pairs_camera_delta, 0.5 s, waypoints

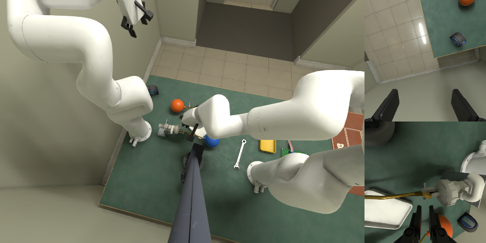R 23 10 742, -40 26 88, -89 -35 -30, 14. L -214 -460 723, 8 36 93, -47 83 -28, 89. Camera 783, 0 -38 -92

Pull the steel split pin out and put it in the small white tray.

R: position x=-5 y=+16 z=-2 | L: position x=+0 y=+0 z=+0
